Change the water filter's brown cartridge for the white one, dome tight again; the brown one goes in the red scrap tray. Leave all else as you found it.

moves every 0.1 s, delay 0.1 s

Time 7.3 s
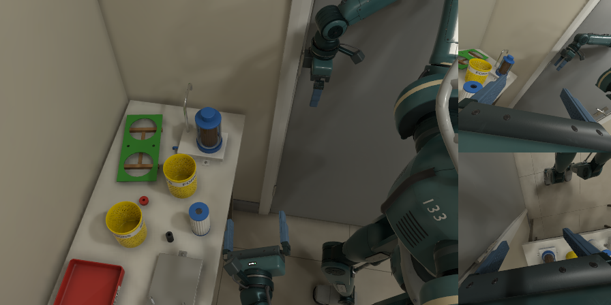C556 R561707441500600501487501401110e626615446 L518710344503508600593462500110e572738254

hold
B501501496
B505505486
B511511471
B516515457
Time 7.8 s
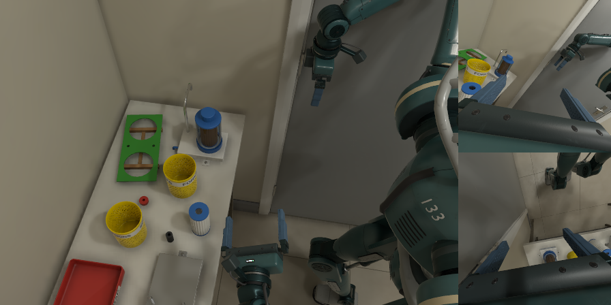C556 R563707441500600501482501402110e629615444 L516709347508508599593462496110e566738254

B521519446
B524522438
B526524431
B527524428
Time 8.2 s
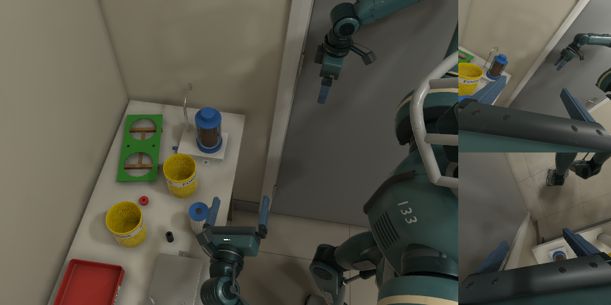C556 R573707443500600501462501407110e637615434 L507710361529508595589462476110e540738259

B528524428
B527524430
B524522437
B521519445
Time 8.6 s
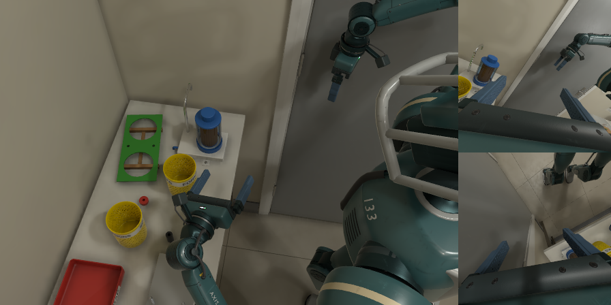C556 R583707443500600501444501417110e644615421 L501710376548508588583462458110e512738270

B516515456
B511511468
B506506483
hold
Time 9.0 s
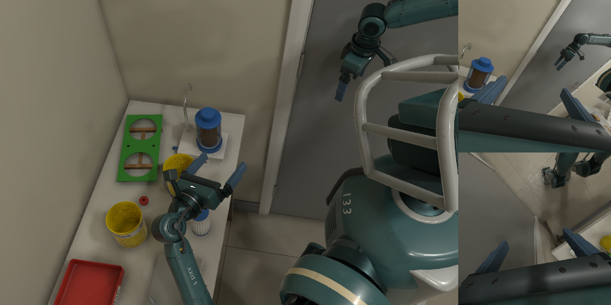C556 R587707443500600500437501422110e646615414 L500710382555508583579462452110e500738277

hold
hold
hold
hold
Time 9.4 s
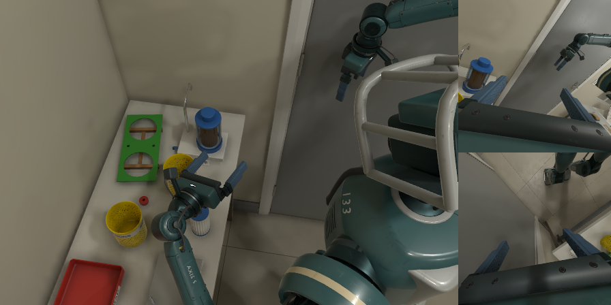C556 R587707443501600500437501422110e646615414 L501710382555508583579462452110e500738277

R487505493496499508500e514518512 L493502502494497500497
R472509485492497517496e524533521 L486504503487494501493
R458508478488497525500 L481506504483492503500
R447504472485498531494 L477507504481490504496
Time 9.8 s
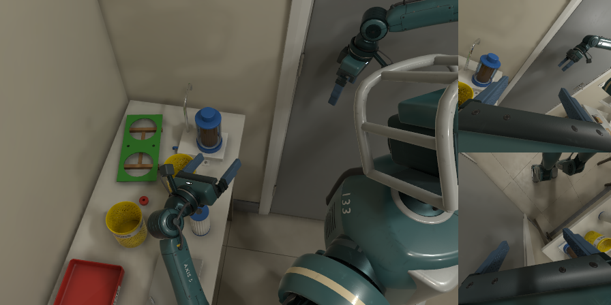C556 R576710437478597489442478421106e654627421 L495711383548522585583457465103e494734276

R443495469483499533500 L475507504480488505500
R443486469482500533497e512555524 L474507503480487506495
R445478471481502533500 L474507503480487506500
R448472473479504530497 L474507502481487505496
